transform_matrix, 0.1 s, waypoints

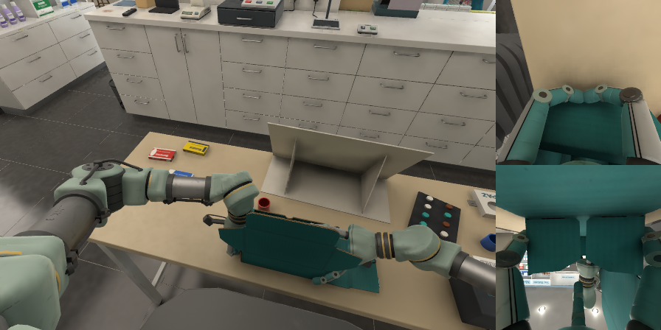R 441 -82 63, 6 90 -43, -85 27 45, 141, tips 0 -79 146, 80 48 139, -55 32 150. L 403 102 8, -11 -7 -99, 83 55 -12, 8, tips 0 15 131, 4 4 132, -14 -7 130. Base. Camera 105 18 668, 68 16 -71, 23 -97 0
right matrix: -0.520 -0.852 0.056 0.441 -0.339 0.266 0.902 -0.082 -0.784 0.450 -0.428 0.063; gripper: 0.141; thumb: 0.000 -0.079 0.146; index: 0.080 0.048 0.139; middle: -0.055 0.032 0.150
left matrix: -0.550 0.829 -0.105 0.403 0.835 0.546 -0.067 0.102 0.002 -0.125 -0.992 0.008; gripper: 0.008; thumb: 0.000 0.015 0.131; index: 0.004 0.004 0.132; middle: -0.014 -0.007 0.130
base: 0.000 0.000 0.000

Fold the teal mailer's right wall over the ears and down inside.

right matrix: -0.522 -0.851 0.056 0.440 -0.344 0.270 0.899 -0.079 -0.780 0.450 -0.434 0.063; gripper: 0.129; thumb: 0.001 -0.075 0.147; index: 0.074 0.043 0.143; middle: -0.061 0.035 0.149
left matrix: -0.547 0.831 -0.103 0.404 0.837 0.542 -0.073 0.100 -0.005 -0.126 -0.992 0.008; gripper: 0.005; thumb: 0.000 0.016 0.130; index: -0.001 0.002 0.127; middle: -0.011 -0.006 0.128
